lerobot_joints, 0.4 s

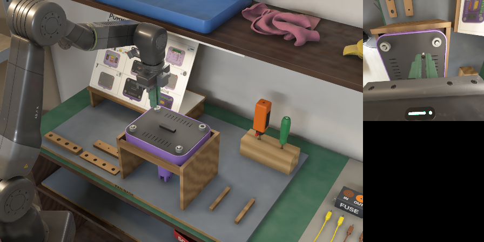R joints 35 35 74 0 71 89, 458 -360 1055, 1 0 -100, 82 -57 1, 8. Torso joints 482. Camera -757 -458 1908, 79 1 -61, 1 -100 -1
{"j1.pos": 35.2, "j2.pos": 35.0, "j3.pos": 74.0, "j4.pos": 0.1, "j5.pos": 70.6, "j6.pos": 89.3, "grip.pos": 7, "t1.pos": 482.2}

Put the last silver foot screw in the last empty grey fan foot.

{"j1.pos": 44.8, "j2.pos": 39.6, "j3.pos": 65.7, "j4.pos": 0.0, "j5.pos": 74.4, "j6.pos": 79.7, "grip.pos": 5, "t1.pos": 482.2}
